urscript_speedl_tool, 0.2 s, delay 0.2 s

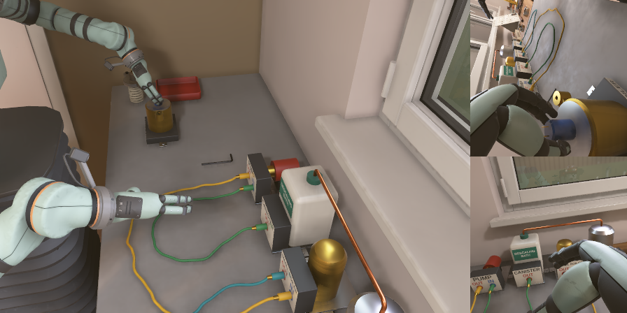R -127 506 503, 21 61 76, 97 -2 -25, 81, tips 13 -10 103, 18 89 104, 3 90 105. L -235 621 1052, 41 89 19, -41 0 91, 32, tips 12 -17 105, 20 -62 106, 5 -61 105. Base. Camera 751, 1 63 78, 100 -1 0

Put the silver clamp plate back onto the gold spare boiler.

speedl(in_tool([0.000, 0.000, 0.000, 0.00, 0.00, 0.00]), a=5) # right
rq_move(0) # right
set_thumb([0.000, 0.000, 0.000]) # right
set_index([0.000, 0.000, 0.000]) # right
set_middle([0.000, 0.000, 0.000]) # right
speedl(in_tool([-0.050, 0.027, -0.101, -0.05, 0.06, -0.17]), a=5) # left
rq_move(70) # left
set_thumb([0.001, 0.054, 0.000]) # left
set_index([0.000, -0.058, -0.001]) # left
set_middle([0.000, -0.058, 0.000]) # left
set_base([0.000, 0.000, 0.00])
